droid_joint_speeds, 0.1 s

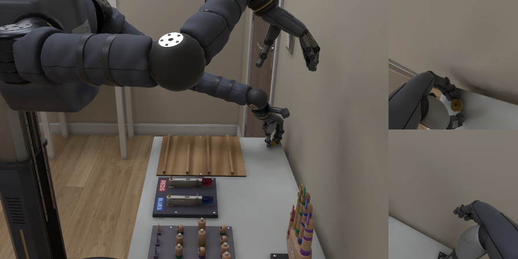R joints 93 21 -70 90 -122 95 -119, 608 -50 425, 0 0 -100, 100 0 0, 96, tips 15 -12 123, 21 106 124, 4 106 125, -13 107 122, -28 104 102. L joints 43 24 -46 55 9 -70 78, 662 334 10, 0 0 -100, -64 -77 1, 31, tips 15 -24 124, 24 -69 125, 6 -70 125, -10 -40 66, -21 -39 59. Torso joints 771. Camera 449 -951 699, -5 89 -45, 100 6 0

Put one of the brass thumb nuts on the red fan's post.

[0.00, 0.00, 0.00, 0.00, 0.00, 0.00, 0.00, 0.00, 0.000, 0.000, 0.000, 0.000, 0.000, 0.000, 0.000, 0.000, 0.000, 0.000, 0.000, 0.000, 0.000, 0.000, 0.000, 0.00, 0.00, 0.00, 0.00, 0.00, 0.00, 0.00, 0.77, 0.000, -0.010, 0.000, 0.000, 0.010, 0.000, 0.000, 0.010, 0.000, 0.000, 0.000, 0.000, 0.000, 0.000, 0.000, 0.000]
